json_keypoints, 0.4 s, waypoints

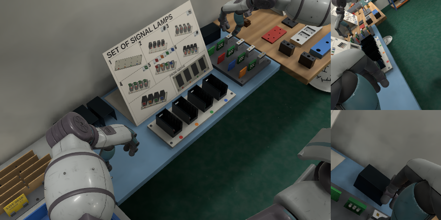R 790 -387 86, 0 1 -100, 100 -1 0, 27, tips 22 34 153, 29 81 154, 6 81 154. L 597 381 166, 1 0 -100, 1 100 0, 62, tips 21 -16 153, 30 -99 155, 5 -99 155. Base. Camera 62 722 1173, 44 -44 -78, -71 -71 0
{"right": {"points": [789.1, -387.6, 205.8, 766.2, -386.7, 85.7, 813.0, -387.1, 85.9], "thumb": [21.7, 34.2, 152.8], "index": [29.5, 81.3, 154.2], "middle": [6.0, 81.5, 154.0]}, "left": {"points": [596.6, 381.5, 285.6, 597.8, 422.1, 165.4, 596.8, 339.9, 165.7], "thumb": [21.1, -16.5, 153.0], "index": [29.8, -99.2, 154.8], "middle": [5.4, -99.0, 154.6]}, "base": [0.0, 0.0, 0.000]}

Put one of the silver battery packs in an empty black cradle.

{"right": {"points": [788.6, -388.5, 176.3, 765.6, -387.5, 56.2, 812.3, -387.9, 56.4], "thumb": [21.8, 34.0, 152.7], "index": [29.5, 81.4, 154.3], "middle": [6.0, 81.6, 154.1]}, "left": {"points": [596.8, 381.3, 285.2, 597.9, 422.0, 165.0, 597.0, 339.7, 165.3], "thumb": [21.3, -16.5, 152.9], "index": [29.7, -99.4, 154.9], "middle": [5.4, -99.1, 154.6]}, "base": [0.0, 0.1, 0.000]}
